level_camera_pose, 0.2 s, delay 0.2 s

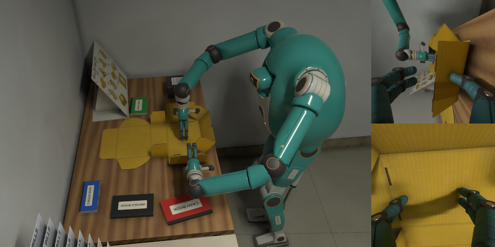R -43 1219 1490, 0 100 -1, 7 -1 -100, 101, tips 0 -60 145, 12 58 147, -12 59 147. L -4 1128 1219, -7 13 99, 2 99 -13, 61, tips 0 41 139, 12 -38 137, -12 -37 137. Base. Camera 1238, -2 62 78, 100 3 0
R489805623500600499507499400101t500500500i500500500m500500500 L499782555493513599502599487061t500500500i500500500m500500500 B500500500

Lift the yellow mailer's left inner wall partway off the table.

R489809623500600499508499400085t500507501i500497501m500499500 L498779568494532595504595468063i500499502m500499502
